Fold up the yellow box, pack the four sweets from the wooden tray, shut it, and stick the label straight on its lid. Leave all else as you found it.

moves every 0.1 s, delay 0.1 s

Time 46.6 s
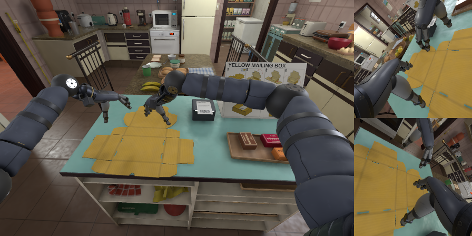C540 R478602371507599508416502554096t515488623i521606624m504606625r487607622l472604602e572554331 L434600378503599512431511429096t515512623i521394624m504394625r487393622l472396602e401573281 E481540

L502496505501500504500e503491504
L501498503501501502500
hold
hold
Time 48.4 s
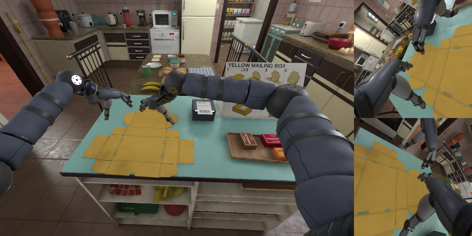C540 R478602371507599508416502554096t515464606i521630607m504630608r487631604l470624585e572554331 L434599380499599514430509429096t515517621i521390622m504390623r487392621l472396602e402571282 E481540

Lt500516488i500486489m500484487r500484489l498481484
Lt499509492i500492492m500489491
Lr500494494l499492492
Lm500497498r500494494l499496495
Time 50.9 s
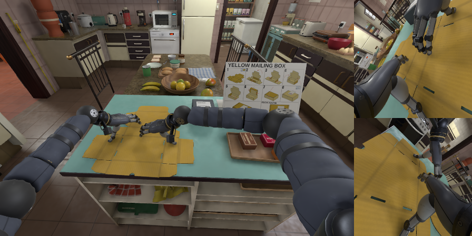C540 R476634367495599512403492525096t516463605i521630607m504630608r487631604l470624584e574572329 L434633379498599513430508429096t514537606i521370607m504370608r487369605l470376585e405588279 E481540

R496502517 L496504487e484504487
R496502517 L497504487
R496502517t499502502 L498504487
R495503517t498502502 L499504487t503499500
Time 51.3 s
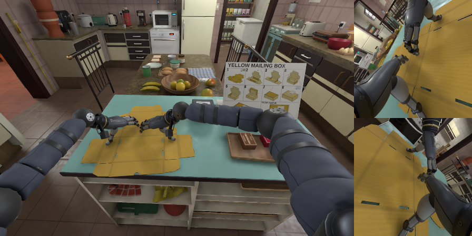C540 R475634375495599512404492525096t517463605i521630607m504630608r487631604l470624584e570573330 L433633373497599513430508429096t514536607i521370607m504370608r487369605l470376585e399589274 E481540

R495503516 L499503487
R496502511 L499497491t503499500
Rt498503502 L499488496
Rt497503502 L500481500
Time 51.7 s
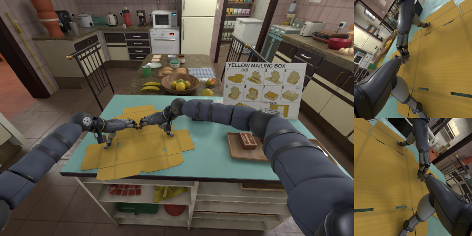C540 R473634380495599512404492525096t516463606i521630607m504630608r487631604l470624584e567574331 L434632369498599513430508429096t516536606i521370607m504370608r487369605l470376585e396589271 E481540

L501479501t499501500
L501486500
hold
hold
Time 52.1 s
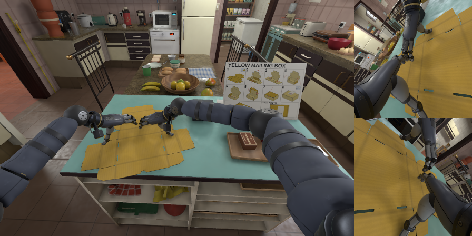C540 R473634380495599512404492525096t514464606i521630607m504630608r487631604l470624584e566574331 L433625369499599514430509429096t516536606i521370607m504370608r487369605l470376585e395587271 E481540

Rt500502503 L499500501
hold
Rt500503503
Lt500496504i499505505m500512504r500506503l500499499
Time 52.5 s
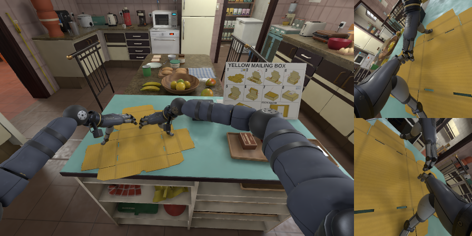C540 R473633380495599512404492525096t515464606i521630607m504630608r487631604l470624584e566574331 L433625369499599514430509429096t515537606i521370607m504370608r487369605l470376585e395587271 E481540

Lt503489510i496512511m500551505r500537511l501513512
Lt500481514i495518514m501577483r501577494l505552519
Lt498481512i495518511m502569463r502580466l508580496
Lt500486508i498514507m501537465r502551455l507567465
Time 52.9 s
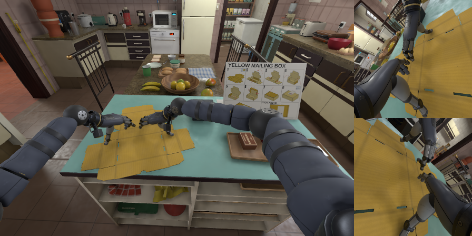C540 R473633380495599512404492525096t515464606i521630607m504630608r487631604l470624584e566574331 L433625369499599514430509429089t516520620i517387621m505445596r488443601l475427604e395587271 E481540

Lt500492503m501511482r502516469l503534459
Lt500497501m501502494r501503486l501507476
Rt500503502 Lm500501496l501501492
R500505500500500500500 L506499496500497500500t499488502i499506502m500501497r500501496l501500496
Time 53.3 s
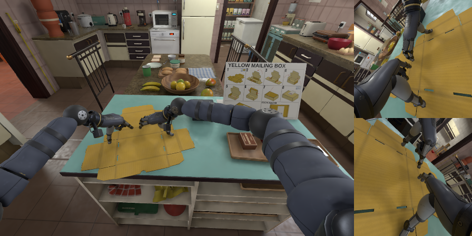C540 R473633380495599512404492525096t515464606i521630607m504630608r487631604l470624584e566574331 L433625369499599514430509429072t515512623i516394624m506456576r490460568l478461562e395587271 E481540

R500512500499500497500 L520497486502489498500t500484501i500512502r500500498
R500517500499500495500 L531495478504482497500t500484498i500512501
R501521500498500495500t501503503 L535494474504479497500t500489492i500511497
R502522500498499496500m500500501 L536494474504478496500t500493492i500510491
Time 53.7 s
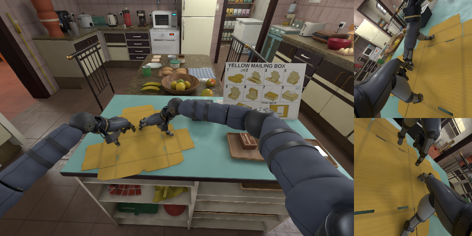C540 R473636381502599511403499526096t514463605i521631606m504632606r487631604l470624584e562574332 L445623361498598518449515415046t515494622i515409625m506456574r490460566l479461560e391591266 E481540

R502523500t502504504i500499501 L535494476504478496500t500497495
Ri501498502m501498504 L533495477503478496500t500497494i500504493
Ri501497502m501496504 L532495477503478496500t500497498i500501501
Rt502504504m502495505 L532495477504478496500t500489496i500510500m500500498r500500498l500500498
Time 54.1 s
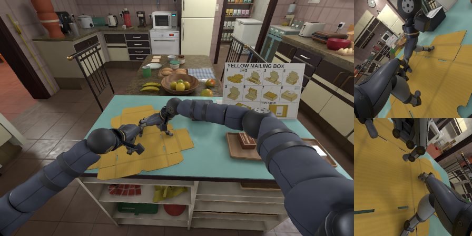C540 R472636381502599512403499525096t514463605i520631606m503633606r487631604l470624584e561574333 L460619349497597524481523405037t515489614i515416617m506456574r490460566l479461560e397600265 E481540

Ri501497502 L533496476504478496500t500499499i500502499m501500500r501500500l500500499
Rm502494505 L533497475503479497500t500493498i501508497m500500498r500500499l500500498
Ri501497503m502494506 L532497475503479497500t501488498i502513496m500500497r500500497l501499498
Ri501496503m502493506 L530503479502482497500t501483496i502517495l501499497e540513511
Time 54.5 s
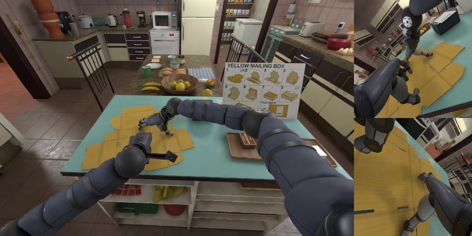C540 R472636381502599512403499525096t515463605i521631606m504633606r487631604l470624584e561574332 L475616337494595530514530406024t515480612i516426615m506456572r490460564l479461558e413610269 E481540

L524514488501488499500t500508500i499492498m500500502r500500502l500500502
Rm502492506 L516522497500493500500t500510499i499491497r500500502l500500502
L510526503t499513498i498487497l500501502
Rm502491506 L506523506t499507500i499494500r500500501l500500501
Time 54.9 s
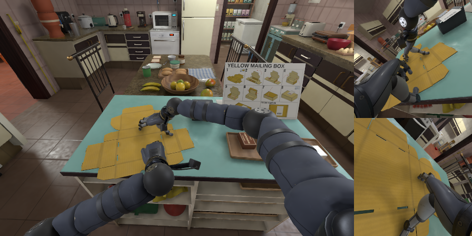C540 R472636382501599512403498525096t515463605i521630607m504633607r487631604l470624584e561574332 L483623332491595530526532409029t516484610i516423611m506456574r490460565l479461559e422614269 E481540

L502513506i499495502
Rt502505505
Rm502490507
Ri500496503
Rm502489507
hold
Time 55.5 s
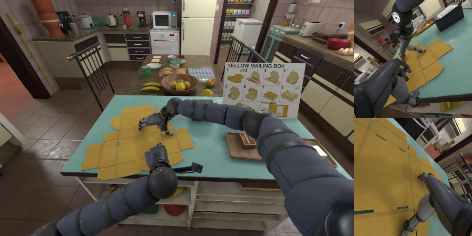C540 R472635382501599512403498525096t515462605i521630607m504632607r487631604l470624584e561574332 L484626333491595530526531409036t515488611i515418613m506456574r490460566l478461560e423615268 E481540

Rm502488507 L498503505
L498504506
L498503506
R503523499m502487507
L498502504
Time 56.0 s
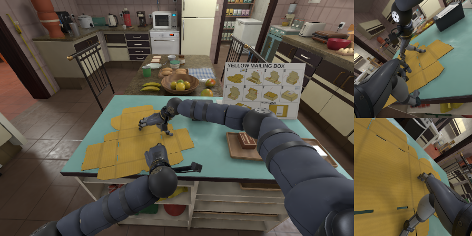C540 R472635382501599512403498525096t515462605i521630607m504632607r487631604l470624584e562574332 L484627334491595530526531409036t515488611i515418613m506456574r490460566l478461560e423615268 E481540

hold
Rm502486507
L498506505
R503523500497501496500m502485507 L497512507
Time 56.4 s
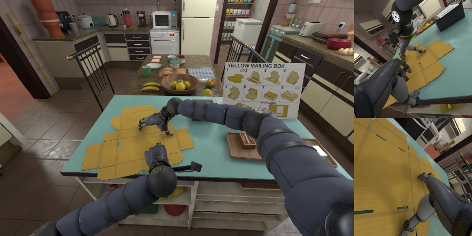C540 R472635382501599512403498525096t515462605i521630607m504632607r487631604l470624584e562574332 L484627334492595530526531409036t515488611i515418613m506456574r490460566l478461560e423615268 E481540

Rt501506505 L496514510
L496510512500501500500
Ri500497502 L496506513e496496503
Rm501484508 L496503513
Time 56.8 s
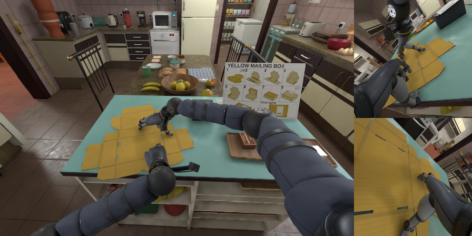C540 R472635382501599512403498525096t515462604i522630607m505632607r487631604l470624584e561574332 L483631337492595531525532408036t515488611i515418613m506456574r490460566l478461560e421615268 E481540

L497502513
Ri499497502 L496502515
Rm501483508 L495498514501498498500t500496500
L494491512504496495500t500495499
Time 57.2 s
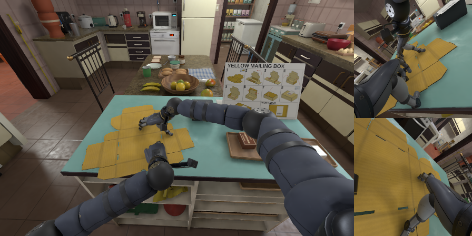C540 R472635382501599512403498526096t512463605i520630607m503632607r487631604l470624584e561574333 L482630341492595530525531408040t515493612i515418613m506456574r490460566l478461560e421614269 E481540

Rt505505505m503482508 L494484511507495492500t500493499
Rt507505505i502497502 L492482512509495492500t500491498
Ri502497503 L492483514509495492500t499490497
Rt510505506m505481509 L491485515509495492500t499488496
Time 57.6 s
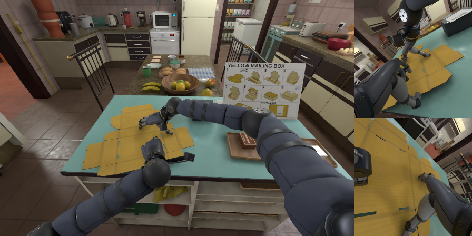C540 R472635383501599512403498526096t510463605i519630607m502632607r487631604l470624584e561574333 L481623342501592538534536413042t515495614i515418613m506456574r490460566l478461560e421615268 E481540

R504523496497500497500t511505505i503497503 L492494506504500497500t500487495e490498497
Rt512505505 L495508490497506504500t500488495e485497495
Rt513505504m505481508 L494515479493509507500t500499499
Ri502497502 L486515478493507508500t500505502
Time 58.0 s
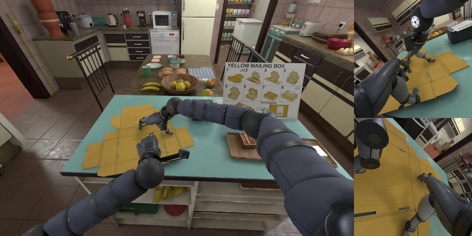C540 R472635382501599512403498526096t512463605i521630608m504631608r487631604l470624584e562574332 L479622339503592539531537412029t515482609i515418613m506456574r490460566l478461560e415614264 E481540

Rt513505505 L476514484495503507500t500506503
Rt512506504i502497501 L469514490496500505500
L468514494496498504500
Rt512506504 L469513497497498504500e478495487
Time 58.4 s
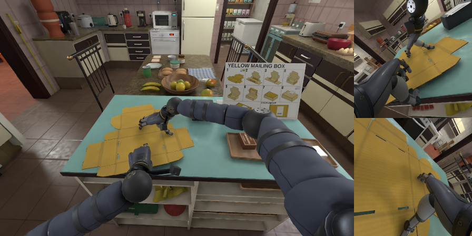C540 R472635382501599512403498525096t514463605i521629607m504630608r487631604l470624584e561574332 L468628332495594533525533409035t515488612i515418613m506456574r490460566l478461560e406614257 E481540

L475509505498499503500
L483504514
L489495519
Ri501498501 L492485519
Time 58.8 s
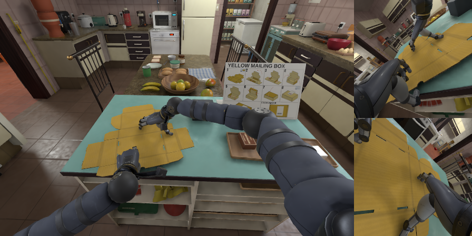C540 R472635382501599512403498525096t516462605i522629607m504630608r487631604l470624584e561574332 L458630334492595530525531408036t515489612i515418613m506456574r490460566l478461560e401611256 E481540

Ri501499501m503483508 L493480520
L493481523
Rt509507504 L493485527
Rt508507504i500499501 L492492530t499496499e501488514
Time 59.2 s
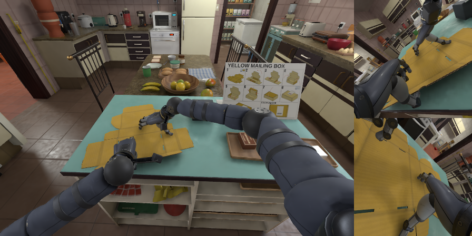C540 R472635383501599512403498525096t516462605i522629607m504630608r487631604l470624584e561574332 L455622342492595530525531408038t515491612i515418613m506456574r490460566l478461560e401607262 E481540

Rt507507504 L492499532
L491507532t499496499
Rt506506504 L492503520t499496499
L492490502
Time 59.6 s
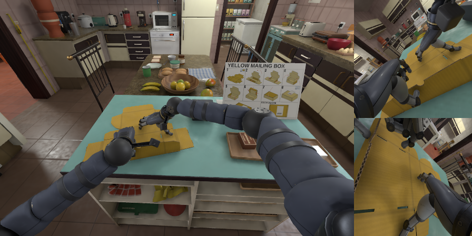C540 R472635382501599512403498526096t516463605i521629607m504630608r487631604l470624584e561574332 L452621353492595530525531408036t515489612i515418613m506456574r490460566l478461560e402604266 E481540

Rm504483509 L491482488499501500500
Rt506506504 L488484480497502501500
Rt505506504 L484490476495504504500
Ri500499501 L481498471493506505500t500501500e475490483
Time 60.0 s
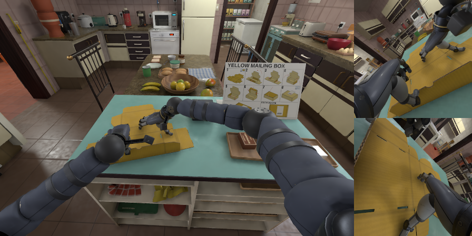C540 R472635382501599512403498526096t515463605i521629607m504630608r487631604l470624584e561574332 L448614346491596528522529407033t514486611i515418613m506456574r490460566l478461560e395601262 E481540

Rm504483508 L478504469491507506500e473489479
Rt505506504i500500501 L477506469490508506500t501502501e475489477
L484505478493506504500
Rt505506504i501500500 L493503492
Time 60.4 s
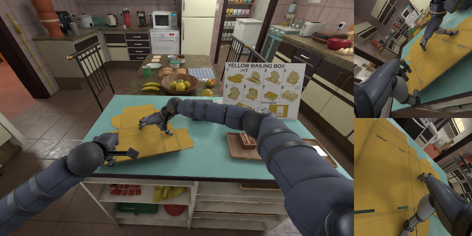C540 R472635382501599512403498526096t515463605i521630608m504630608r487631604l470624584e562574332 L439615331485597518510519402035t515487611i515418613m506456574r490460566l478461560e385597253 E481540

Rt505506504
Rt505506504
L500501503499500500500
Rm504484508
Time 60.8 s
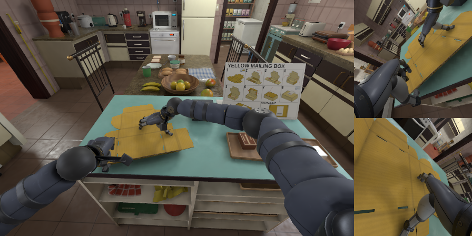C540 R472635382501599512403498526096t515463605i521630607m504630608r487631604l470624584e561574332 L438615330485597517509518402035t515488612i515418613m506456574r490460566l478461560e385597253 E481540

Rt504506504 L497505503
Ri500499500 L489515506
L480525508
L476529508500501500500
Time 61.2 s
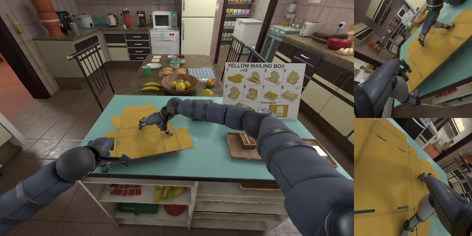C540 R472635382501599512404498526096t514463605i521630607m504630608r487631604l470624584e561574332 L435619330485597516509518402035t515488612i515418613m506456574r490460566l478461560e383598249 E481540

Rm505484507 L477525511500504500500
L483511520500509500500
L490497527499515500500
Rt505506504 L502489530499522500500
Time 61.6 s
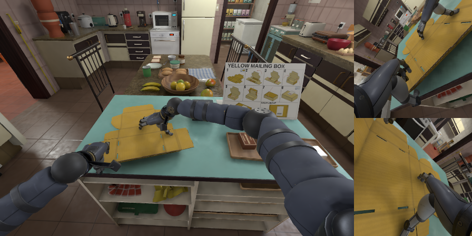C540 R472635382501599512404498526096t514463605i521629607m504630608r487631604l470624584e562574332 L427625336486597518499518402035t515488612i515418613m506456574r490460566l478461560e380596245 E481540

Ri500501500 L513488530500527499500t499500500
Ri500501500 L525490525501530499500
L533493518500531500500
Ri500499500 L538499509500531500500t500498499e506490520
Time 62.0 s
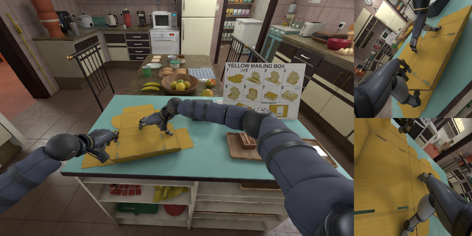C540 R472635382501599512404498526096t514463605i521630607m504630608r487631604l470624584e562574332 L435620347494597522459518411037t515489612i515418613m506456574r490460566l478461560e381590253 E481540

Re496504500 L540504499500531499500
L537510489500529499500
L530513483500525500500
L516510489499515500500
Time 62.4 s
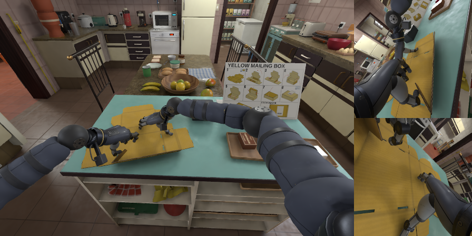C540 R472635382501599512404498526096t515463605i521630607m504630608r487631604l470624584e561573332 L452622344504597522424518438035t514488611i515418613m506456574r490460566l478461560e383589258 E481540

L505505498
Lt501500500
hold
Rt505506504i500500501
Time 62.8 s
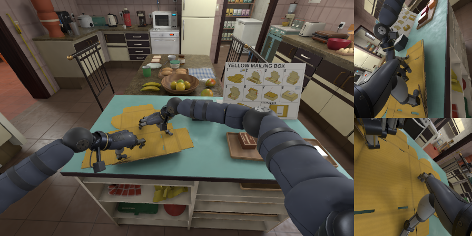C540 R472635382501599512404498526096t514463605i521630607m504630608r487631604l470624584e561573332 L455623342506597521419517444035t515488611i515418613m506456574r490460566l478461560e383589258 E481540

L499502503500500500500
L499503502
Rm505485508
hold
